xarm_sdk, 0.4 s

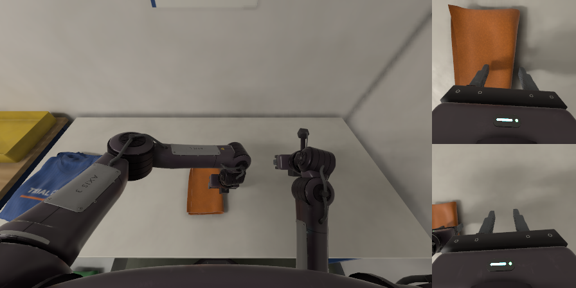R 479 -255 989, 55 0 -84, 0 -100 0, 40. L 455 -11 832, 24 22 -95, 6 -98 -21, 66. Base. Head 0 50. Camera 132 -1 1514, 64 0 -77, 0 -100 0
right.set_servo_cartesian([479.0, -254.5, 989.2, -179.7, -33.2, -0.2])
right.set_gripper_position(313)
left.set_servo_cartesian([455.4, -11.0, 832.2, -167.4, -14.5, 0.3])
left.set_gripper_position(513)
base.move(0.0, 0.0, 0.0)
head.move(-0.1, 49.9)

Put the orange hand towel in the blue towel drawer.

right.set_servo_cartesian([478.8, -254.5, 989.1, -179.7, -33.2, -0.1])
left.set_servo_cartesian([454.4, -9.2, 821.9, -166.4, -14.6, 0.0])
left.set_gripper_position(459)
base.move(0.0, -0.1, 0.0)
